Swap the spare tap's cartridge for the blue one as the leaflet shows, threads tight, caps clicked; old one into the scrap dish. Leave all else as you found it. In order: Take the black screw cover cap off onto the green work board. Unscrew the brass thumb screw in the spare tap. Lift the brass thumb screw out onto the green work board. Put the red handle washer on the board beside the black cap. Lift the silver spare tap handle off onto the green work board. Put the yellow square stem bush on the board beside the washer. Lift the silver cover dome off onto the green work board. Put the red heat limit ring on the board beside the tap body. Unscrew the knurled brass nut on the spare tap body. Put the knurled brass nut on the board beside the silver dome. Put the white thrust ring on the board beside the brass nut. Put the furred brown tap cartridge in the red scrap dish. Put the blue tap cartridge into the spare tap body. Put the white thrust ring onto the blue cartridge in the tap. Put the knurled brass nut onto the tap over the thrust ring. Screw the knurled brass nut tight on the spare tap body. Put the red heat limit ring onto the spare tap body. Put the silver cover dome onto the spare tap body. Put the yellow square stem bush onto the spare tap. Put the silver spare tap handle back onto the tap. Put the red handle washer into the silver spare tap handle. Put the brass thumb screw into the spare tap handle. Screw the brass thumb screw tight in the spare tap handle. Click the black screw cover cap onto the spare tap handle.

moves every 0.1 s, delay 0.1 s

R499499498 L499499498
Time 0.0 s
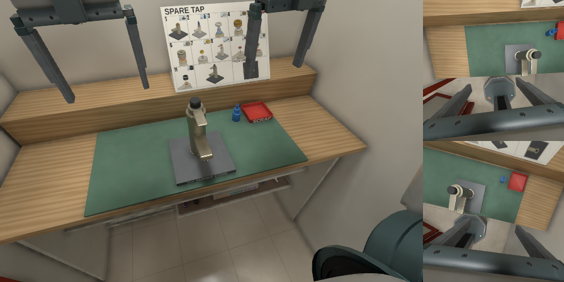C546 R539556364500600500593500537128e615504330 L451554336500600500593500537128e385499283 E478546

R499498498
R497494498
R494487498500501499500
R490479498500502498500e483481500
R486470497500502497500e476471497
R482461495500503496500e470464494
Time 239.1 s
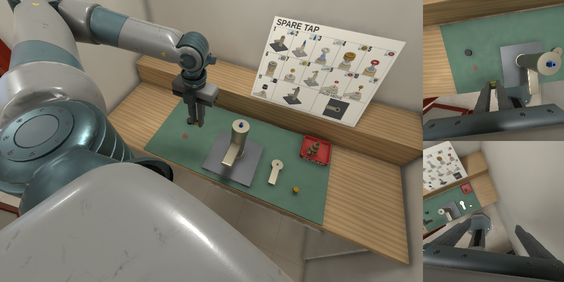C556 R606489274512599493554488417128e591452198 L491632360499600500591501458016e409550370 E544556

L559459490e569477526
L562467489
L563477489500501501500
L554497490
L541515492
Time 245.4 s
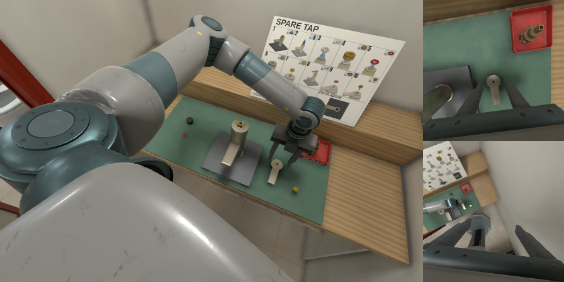C556 R606489273512599493554488417128e590452198 L566668340499600500591501458061e496571376 E544556

hold
hold
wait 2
L499499500
L498499500
hold
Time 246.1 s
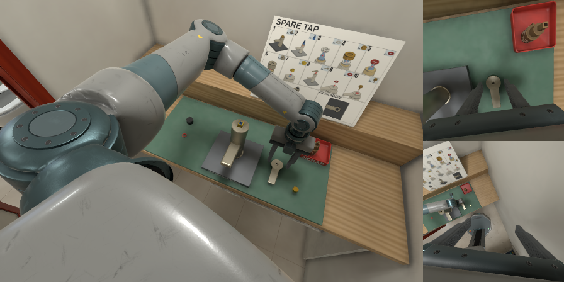C556 R606489273512599493554488417128e590452198 L566670340500600500591500458061e496572376 E544556

hold
hold
L499507499
L499515499
L499519499
L499517499
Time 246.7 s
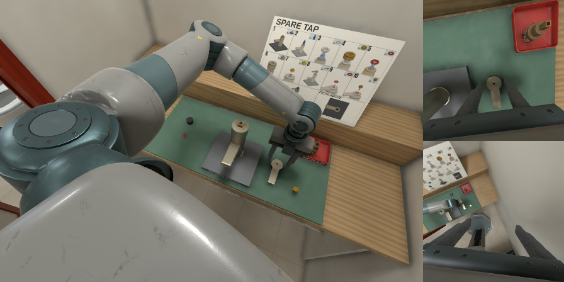C556 R606489273512599493554488417128e590452198 L566672340500600500591500458061e496573376 E544556

L500511499
hold
L499501499
L499500499500501499476
hold
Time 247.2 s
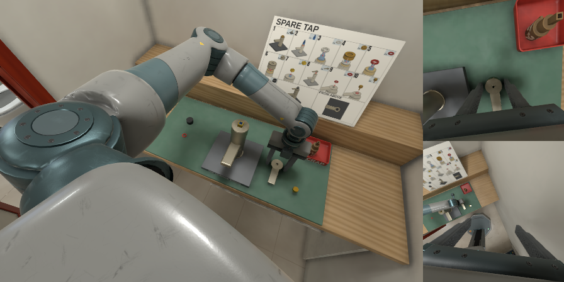C556 R606489273512599493554488417128e590452198 L566677340500600500591500458061e496576375 E544556

hold
hold
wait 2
L499489500
L499476500
L497456501
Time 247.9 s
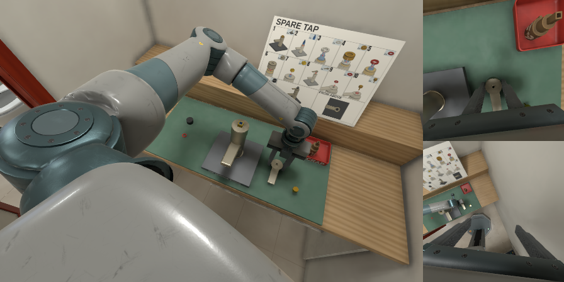C556 R606489273512599493554488417128e590452198 L566677340500600500590500457045e496576375 E544556

L494441501500500501500
L489431502e488458511
L484429504e484455511
L478429506499499502500
L473431508
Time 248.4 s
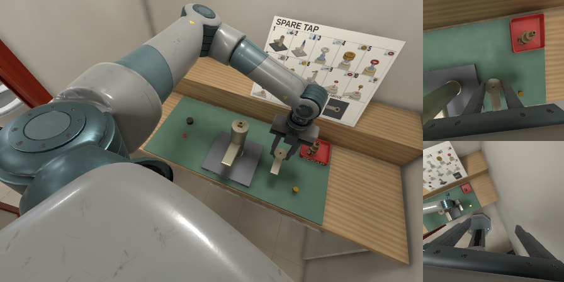C556 R606489273512599493554488417128e590452198 L563654341500600500590500457045e491562379 E544556

L467434510
L463437512500500502500
L457441515
L452446516499500502500e449468504
L446456518499500502500
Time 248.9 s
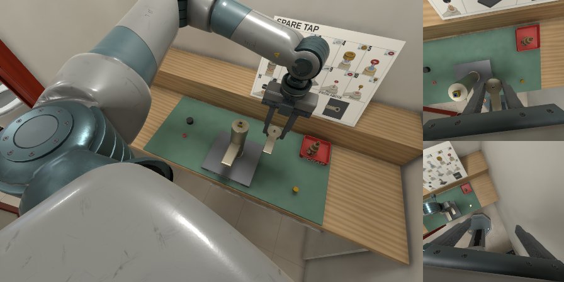C556 R606489273512599493554488417128e590452198 L550627346499600500591501458045e476546383 E544556

L443469519
L449491517
L460512514
L475523508
L488523504500500501500
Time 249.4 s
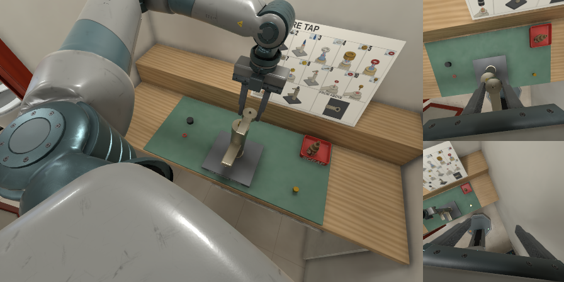C556 R606488273512599493554488417128e591452198 L530617353498600499591502458045e452541383 E544556

L496514500
hold
L500501498
hold
hold
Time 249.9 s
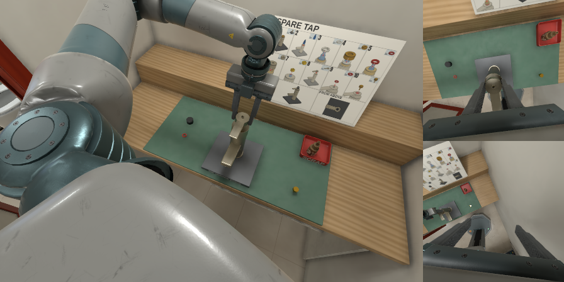C556 R606489273512599493554488417128e590452198 L526623355497600499591503458045e449545383 E544556

hold
hold
hold
L501499498
hold
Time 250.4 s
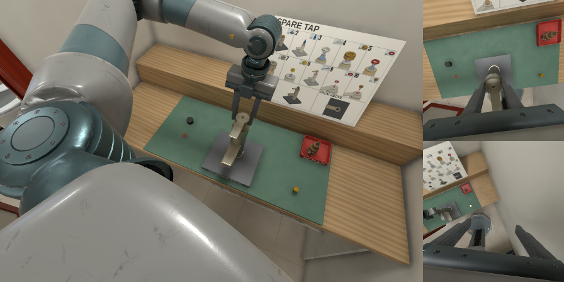C556 R606488273512599493554488417128e590452198 L527624355497600499591503458045e449545383 E544556

hold
hold
L500501499
L500504499
L500505499
L500504498
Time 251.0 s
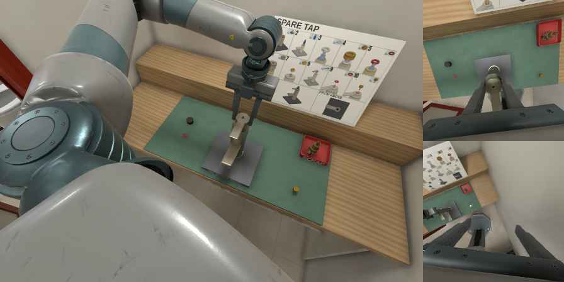C556 R606488273512599493554488417128e590452198 L527624355497600499591503458045e450545383 E544556

L497502497
L494500497
L494500496500500499500
L496500497501500498500
L498501498
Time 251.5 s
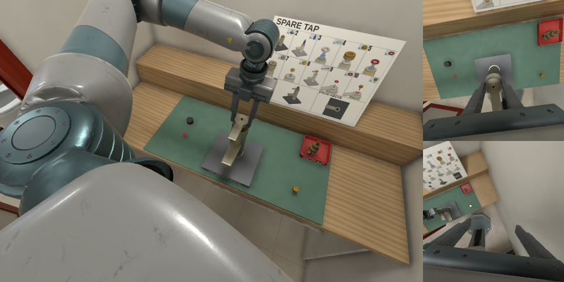C556 R606488273512599493554488417128e590452198 L526626354497600499591502458045e448546383 E544556

L499501499501500499500
L501501499
L502501500500500499500
hold
hold
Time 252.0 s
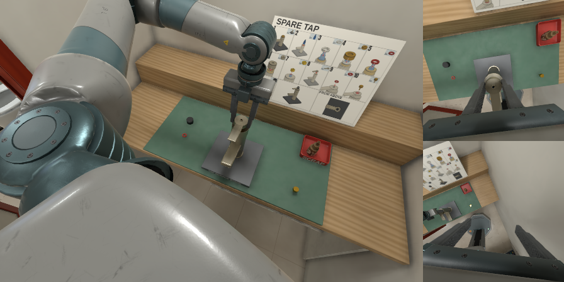C556 R606488273512599493554488417128e590452198 L526626354499600500591500458045e447547383 E544556

hold
hold
L500501498
L500504498e504500500
L500505498e504501500
L500504499e504499500
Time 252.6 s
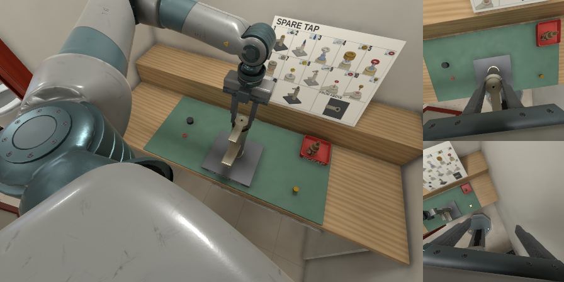C556 R606488273512599493554488417128e590452198 L526628354500600500591500458045e447547383 E544556

L500502499e503500500
hold
hold
hold
hold
L500500499501500500516
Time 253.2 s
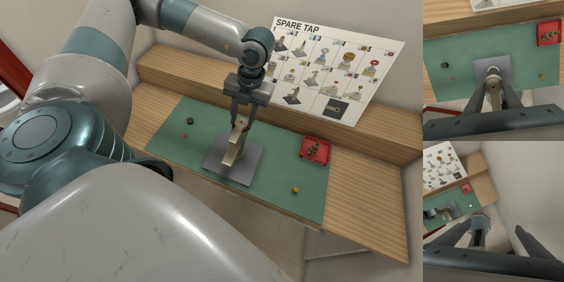C556 R606489273512599493554488417128e590452198 L526629354500600500591500458045e448547383 E544556

hold
hold
L499499498
hold
hold
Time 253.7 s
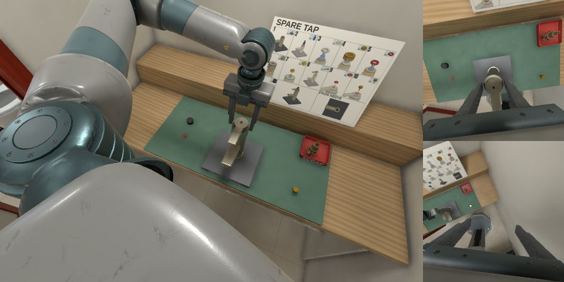C556 R606489273512599493554488417128e590452198 L526629354500600501591500458061e448547383 E544556

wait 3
L500490499
L499479499
L496464500
L489457503
L475466509
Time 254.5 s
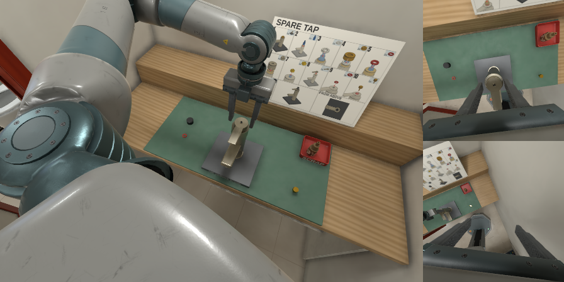C556 R606489273512599493554488417128e590452198 L526624354500600500591500458061e447545383 E544556

L460483515
L450505520
L446521522499500500474
L447532522
L449538520
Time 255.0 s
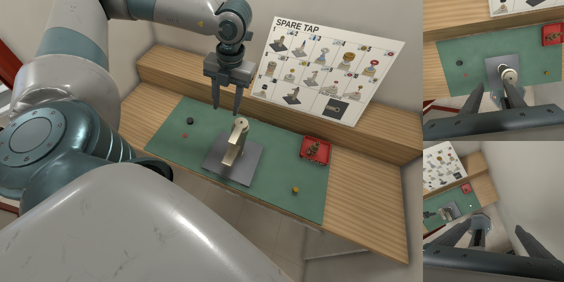C556 R606489273512599493554488417128e591452198 L511619361501600500591500458040e428545378 E544556

L452541519
L454544518501499501500
L456547517
L458549516
L460551515
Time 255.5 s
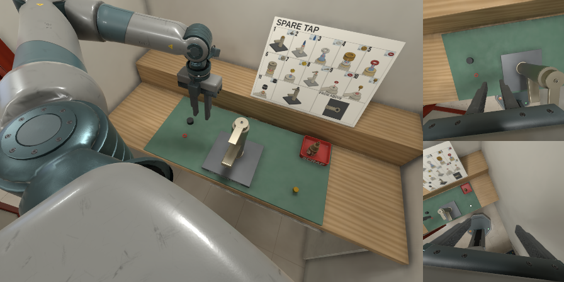C556 R606489273512599493554488417128e591452198 L491637370500600499591500458035e408552369 E544556

L463553515
L466555513
L470555511
L477551508e501507501
L484545506e506506504
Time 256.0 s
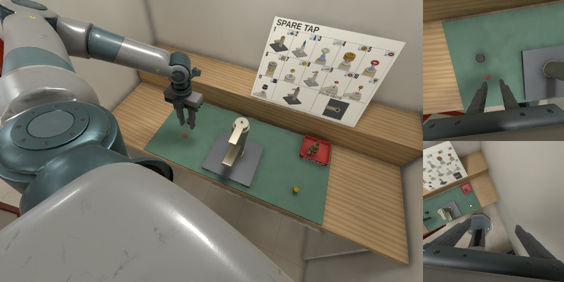C556 R606489274512599493554488417128e591452198 L475662376500600499591500458035e400557364 E544556

L491534503
L495524501
L498514499
hold
hold
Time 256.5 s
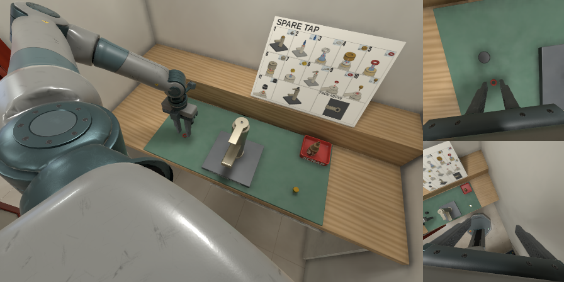C556 R606489274512599493554488417128e591452198 L471674378500600500591500458035e402559365 E544556

L500499499
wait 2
L500502499
L500506499
L500508499
L500507499
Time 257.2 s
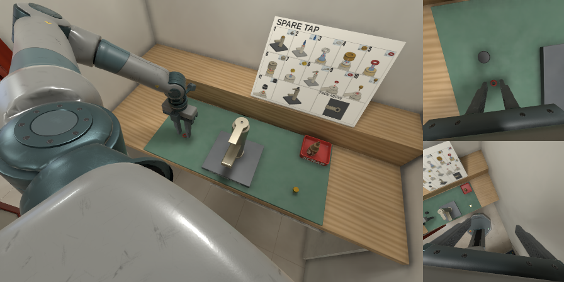C556 R606489274512599493554488417128e591452198 L471675378500600500591500458035e403559366 E544556

L500504499
hold
hold
hold
L500499499500500500497
L500499499500500500496
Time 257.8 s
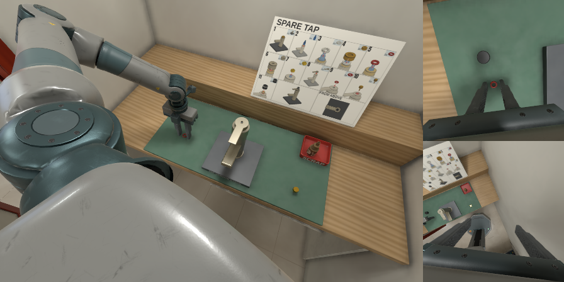C556 R606489274512599493554488417128e591452198 L471678378500600500591500458035e404560366 E544556

L500499499500500500497
hold
L500499498501500500497
hold
L500499498500500500497
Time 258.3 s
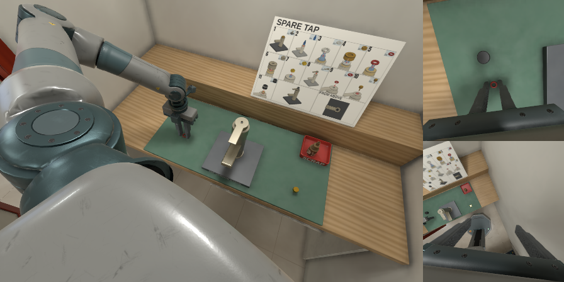C556 R606489274512599493554488417128e591452198 L471678378500600500591500458026e404560366 E544556

hold
L500498499500500500497
hold
L500499499500500500497
L500499499
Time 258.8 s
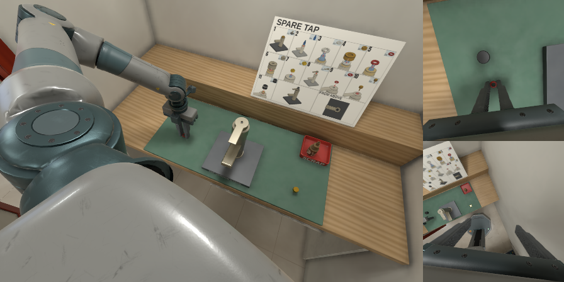C556 R606489274512599493554488417128e591452198 L471678378500600500591500458020e404560366 E544556

hold
hold
L500488499
L502476498
L507458496
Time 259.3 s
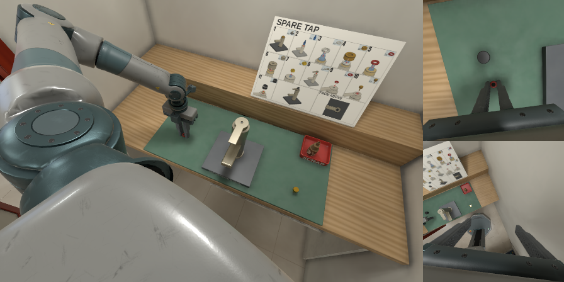C556 R606489274512599493554488417128e591452198 L471676378500600500591500458019e404560366 E544556

L513445492
L521437489
L528435486500500500500
L534437484
L538439482e520488515
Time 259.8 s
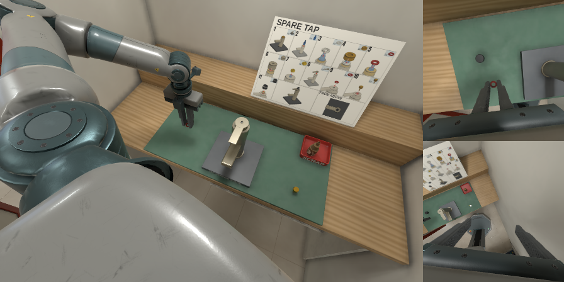C556 R606489273512599493554488417128e591452198 L479653375500600500591500458019e400555364 E544556

L541442481e528486519
L543444479
L546446478
L549448477
L551452476
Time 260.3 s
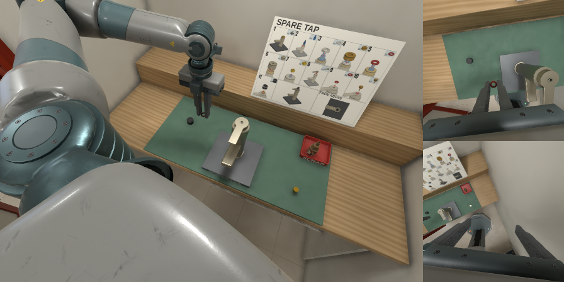C556 R606489274512599493554488417128e591452198 L496630367500600500591500459019e411550371 E544556

L554456475e561478523
L556465473
L557475473
L548496477
L537514482
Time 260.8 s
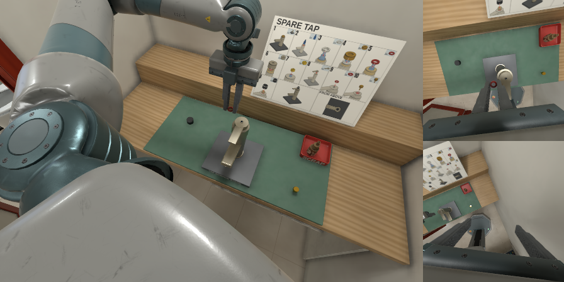C556 R606488274512599493554488417128e590452198 L519614357500600500591500458019e435541380 E544556

L521524489
L510523494
L503515497
hold
hold
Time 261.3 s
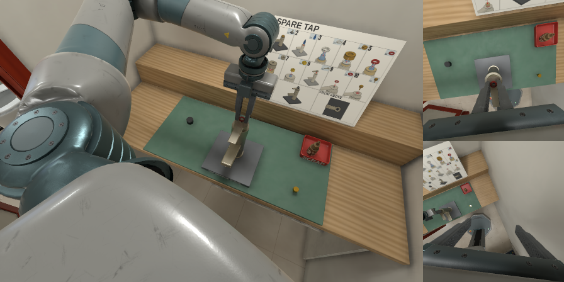C556 R606488273512599493554488417128e590452198 L526622354500600500591500459019e447544383 E544556

hold
hold
L500502498
L499505498
L499506498
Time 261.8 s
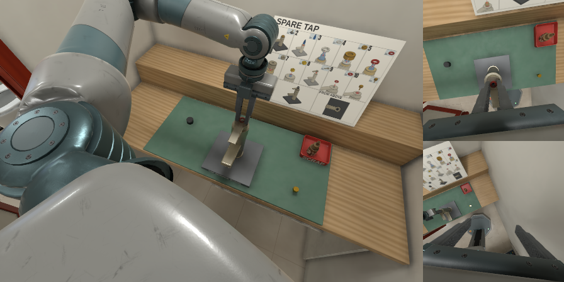C556 R606488273512599493554488417128e590452198 L526623354500600500591500458019e447545383 E544556

L499506498
hold
hold
hold
L500501499500500500515
hold
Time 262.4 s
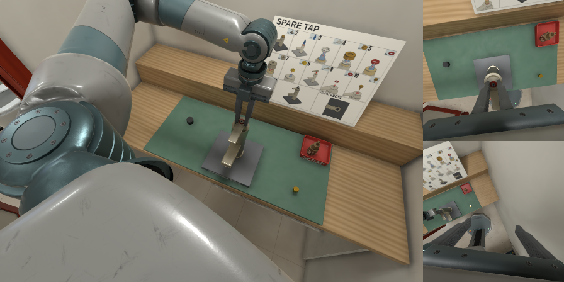C556 R606488273512599493554488417128e590452198 L526625354500600500591500458019e447546383 E544556

hold
hold
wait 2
L500490499e501493500
L502481497e503487500
L513477488
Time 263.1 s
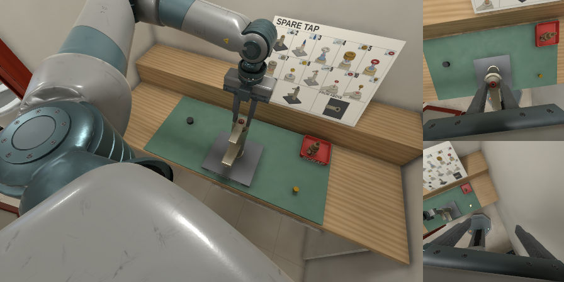C556 R606489274512599493554488417128e590452198 L526625354500600500591500458034e447546383 E544556

L526481477
L539494468
L547506463
L550519460e572507497
L550526460e573513493
